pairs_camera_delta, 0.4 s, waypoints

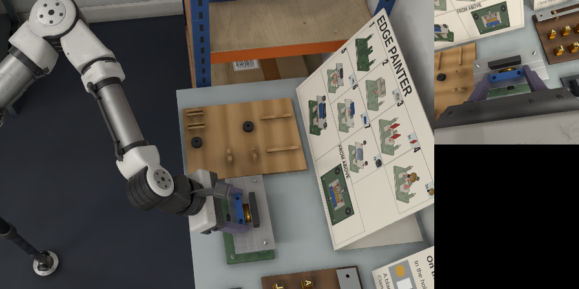R 44 133 998, 71 26 65, 13 86 -49, 69. Base. Camera 1017, -1 -49 -87

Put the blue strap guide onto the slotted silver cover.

position x=+0 y=+0 z=+0 rotation rx=+0.0 ry=-0.1 rz=+0.0 grip=+13 | base forward=+0 left=+0 turn_left=+0.0
